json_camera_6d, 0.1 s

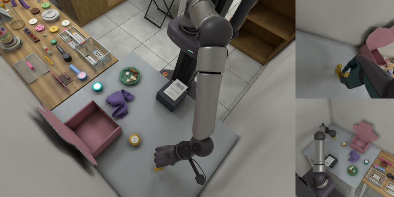R 64 279 710, -4 44 90, -98 18 -13, 2, tips 15 34 124, 16 58 126, 6 44 65, -10 41 58, -22 41 53. Base. Camera 823, 4 -43 -90
{"arm": {"position": [0.064, 0.279, 0.710], "rotation": [0.216, 0.881, -0.421, -0.976, 0.177, -0.130], "gripper": 0.002, "thumb": [0.015, 0.034, 0.124], "index": [0.016, 0.058, 0.126], "middle": [0.006, 0.044, 0.065], "ring": [-0.010, 0.041, 0.058], "little": [-0.022, 0.041, 0.053]}, "base": [0.000, 0.000, 0.000]}

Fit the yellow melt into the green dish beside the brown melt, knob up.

{"arm": {"position": [0.063, 0.278, 0.707], "rotation": [0.216, 0.882, -0.420, -0.976, 0.178, -0.129], "gripper": 0.000, "thumb": [0.017, 0.048, 0.119], "index": [0.019, 0.043, 0.121], "middle": [0.006, 0.044, 0.062], "ring": [-0.010, 0.041, 0.057], "little": [-0.022, 0.042, 0.051]}, "base": [0.000, 0.000, 0.000]}
